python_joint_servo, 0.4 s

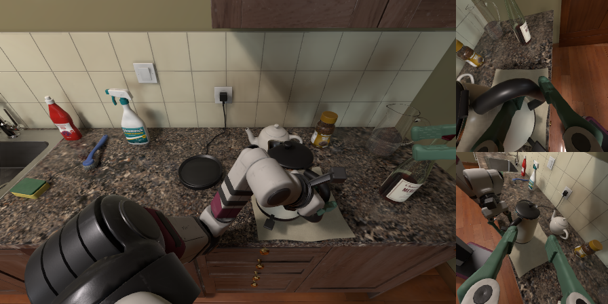R joints 82 18 27 -98 104 -77, 559 1 375, -17 86 -49, 98 19 0, 52. L joints 25 11 132 -154 101 -3, 470 90 203, 72 -34 -61, -46 -89 -5, 25. Torso joints 849. Camera 113 60 595, 53 53 -66, 70 -71 0
right.servo_j([1.433, 0.315, 0.467, -1.718, 1.811, -1.338])
right.gripper.move(0.052)
left.servo_j([0.429, 0.200, 2.303, -2.697, 1.755, -0.052])
left.gripper.move(0.025)
torso.move(0.849)

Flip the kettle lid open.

right.servo_j([1.417, 0.316, 0.508, -1.710, 1.814, -1.315])
left.servo_j([0.450, 0.027, 2.248, -2.682, 1.789, -0.316])
left.gripper.move(0.001)
